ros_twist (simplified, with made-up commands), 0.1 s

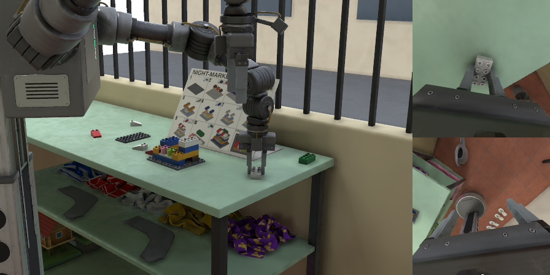R 459 -292 364, 0 0 -100, 0 -100 0, 110. L 599 180 20, 0 0 -100, 97 -23 0, 31. Base. Camera 301 -1313 560, 9 96 -27, 100 -9 0

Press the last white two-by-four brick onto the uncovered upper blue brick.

right_twist: {linear: {x: 0.000, y: 0.000, z: 0.000}, angular: {x: 0.00, y: 0.00, z: 0.00}}
right_gripper: {position: 0.110}
left_twist: {linear: {x: 0.000, y: -0.001, z: 0.100}, angular: {x: 0.00, y: 0.00, z: 0.00}}
left_gripper: {position: 0.000}
cmd_vel: {linear: {x: 0.000, y: 0.000}, angular: {z: 0.00}}
